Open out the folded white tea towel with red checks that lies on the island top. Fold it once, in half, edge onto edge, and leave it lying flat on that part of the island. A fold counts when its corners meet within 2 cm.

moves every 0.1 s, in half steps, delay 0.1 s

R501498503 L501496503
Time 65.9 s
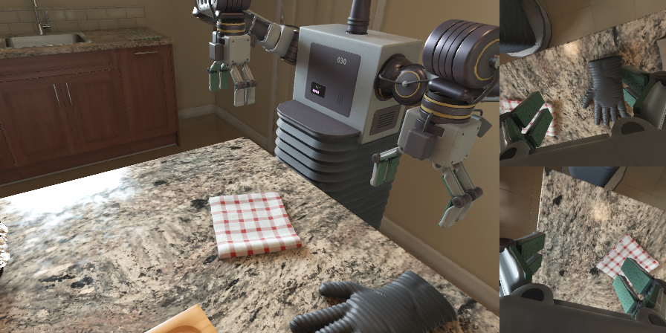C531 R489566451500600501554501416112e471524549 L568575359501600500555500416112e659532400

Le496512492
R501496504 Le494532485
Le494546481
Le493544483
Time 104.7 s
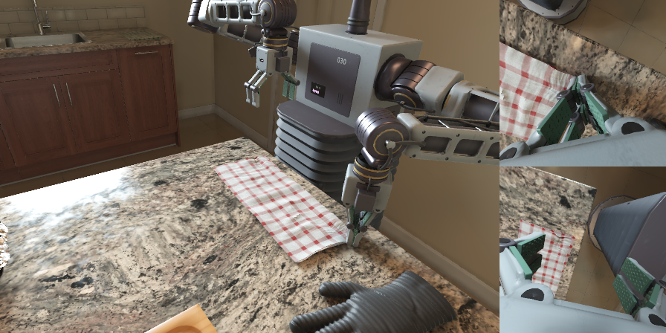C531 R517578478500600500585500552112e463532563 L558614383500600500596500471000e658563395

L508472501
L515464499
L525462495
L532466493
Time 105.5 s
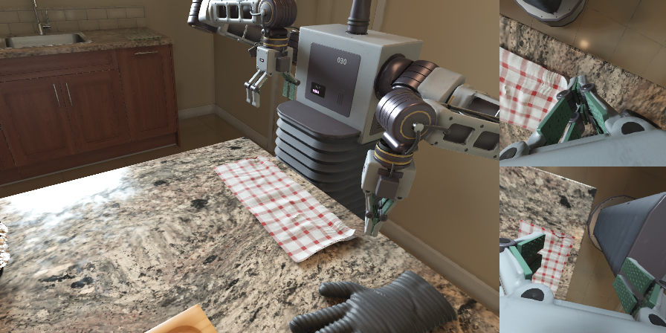C531 R517578478500600500585500552112e463532563 L565605381499600500596501471000e662569398

hold
L496496505498510499500
L491496508498524499500
L481496513500546500500
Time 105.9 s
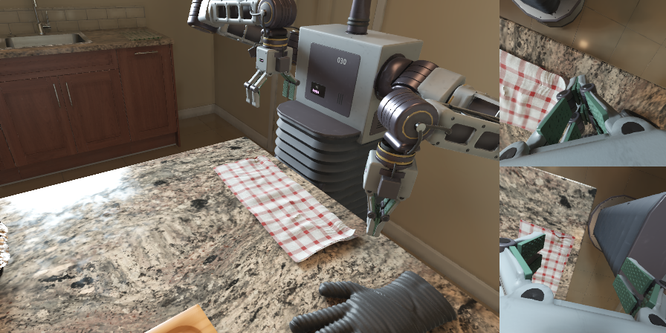C531 R517578478500600500585500552112e463532563 L566605381500600500595500468000e662569398

L472498516500564500500
L467496519500574500500
L467496519500578500500
L467496519498582499500
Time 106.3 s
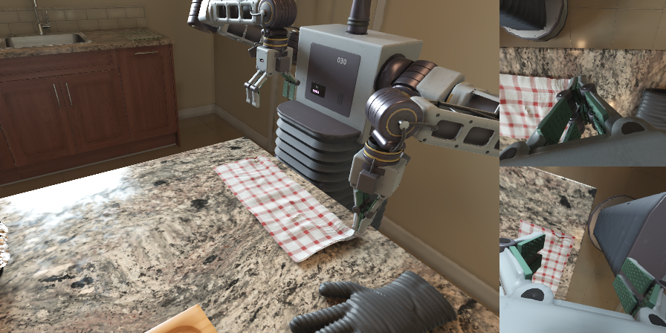C531 R517578478500600500585500552112e463532563 L560605383500600500573500432000e659564395

L466496520499582502500
L466498520499582502500
L467502519499582502500
L474514517500578500500e472476489
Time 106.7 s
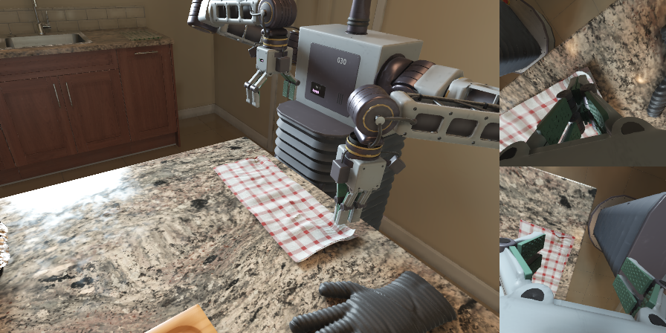C531 R517578478500600500585500552112e463532563 L552605387500600500521500402000e653555392

L481522513500570500500
L494528506499546502500
L504526501499518502500
L513518500
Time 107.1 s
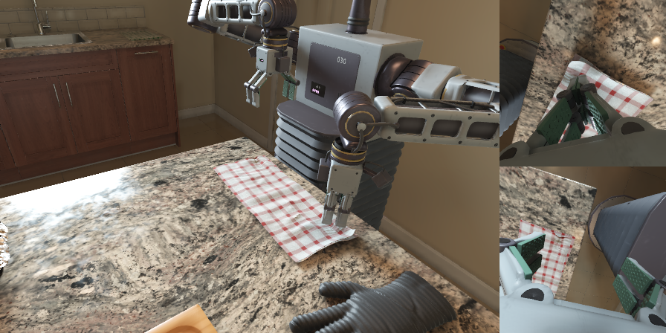C531 R517578478500600500585500552112e463531563 L548610389500600500473500404000e649552391

L517508499
L522500497
L525498495
L525498495
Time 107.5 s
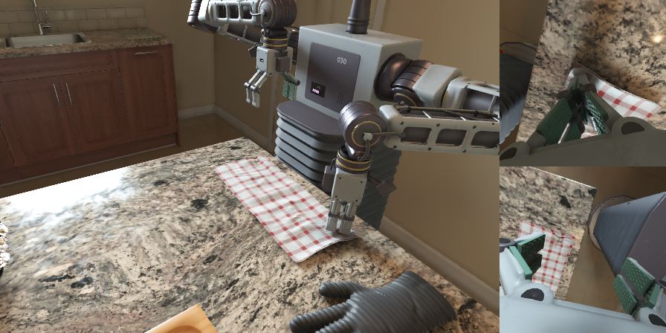C531 R517578478500600500585500552112e463532563 L551613388500600500472500404000e652556392

L523498495
L518498497
L513500500
L508502501
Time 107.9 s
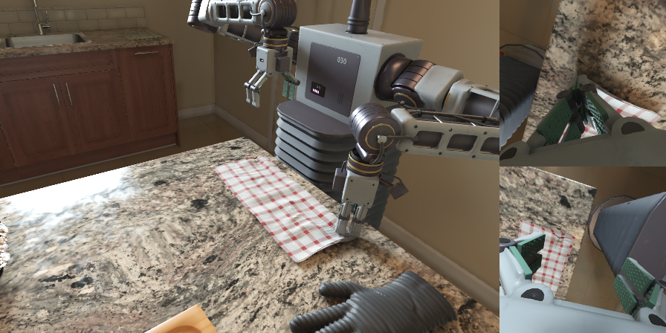C531 R517578478500600500585500552112e463532563 L556614386499600500472500404000e657561394

L504504501
hold
hold
hold
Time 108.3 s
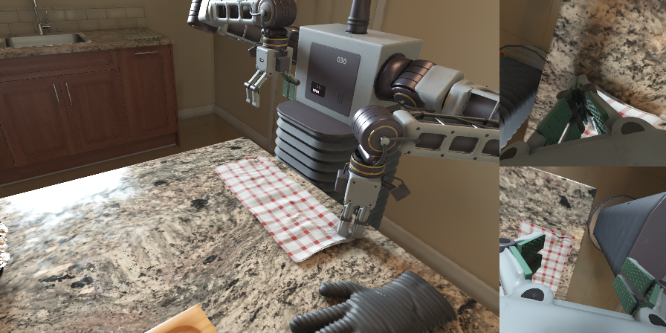C531 R517578478500600500585500552112e463532563 L557614386500600500472500404000e658562394

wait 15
L501492503
L504482501
L508470501
L513466500
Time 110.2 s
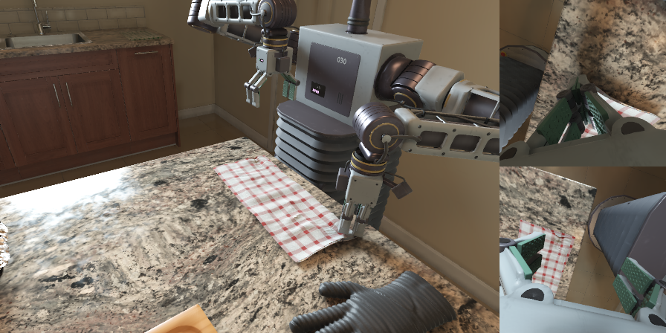C531 R517578478500600500585500552112e463532563 L557612386500600500472500404000e658562394

L510476501
hold
L501496503
hold
L502496501500500500540
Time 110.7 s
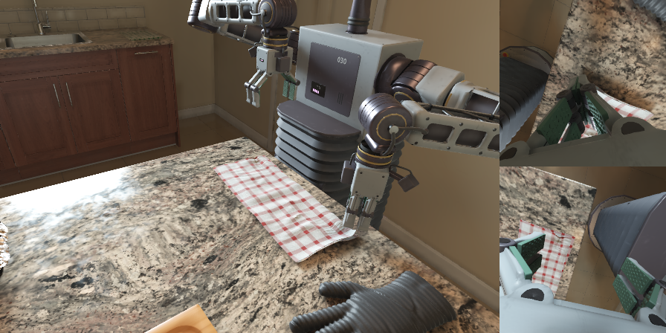C531 R517578478500600500585500552112e463532563 L559609386500600500472500404000e659563395

L509490499500500500540
L520480498500500500540
L538466493498500499540
L552454488498500499540
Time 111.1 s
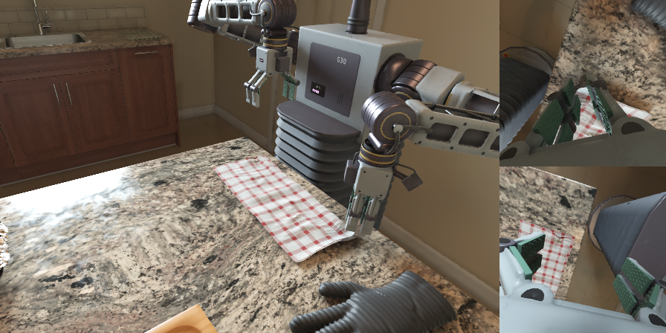C531 R517578478500600500585500552112e463532563 L561607385500600500472500404030e660565396

L558450483500500500540
L556452484500500500540
L544462489501500498531
L527474494499500497500
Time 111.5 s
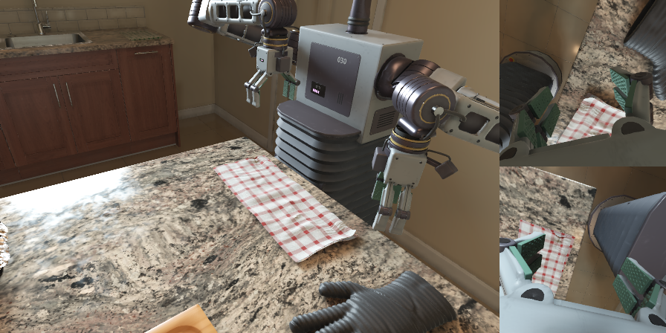C531 R517578478500600500585500552112e463532563 L572598382499600500472500404100e665574401

L513486500
hold
L501496503
hold
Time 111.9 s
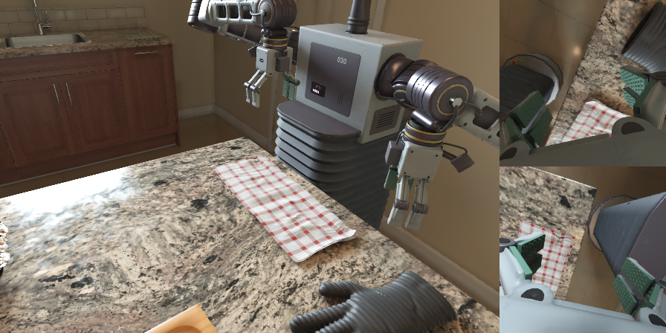C531 R517578478500600500585500552112e463532563 L576595381500600500472500404112e666576402

hold
hold
hold
hold
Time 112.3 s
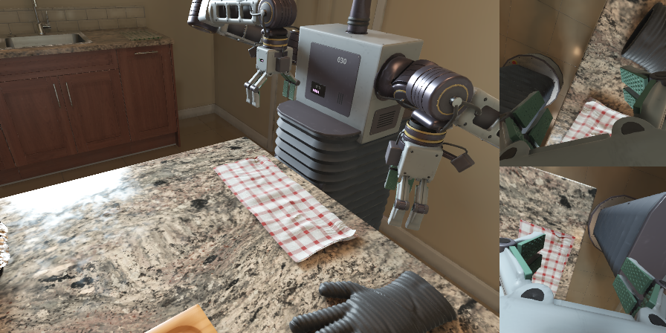C531 R517578478500600500585500552112e463532563 L576595380500600500472500404112e666576402

hold
hold
hold
hold
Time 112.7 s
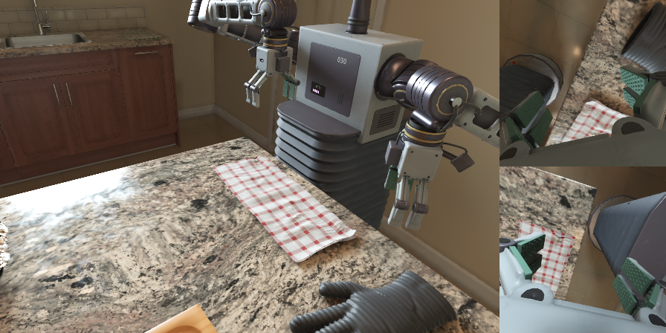C531 R517578478500600500585500552112e463532563 L576595380500600500472500404112e666576402

done
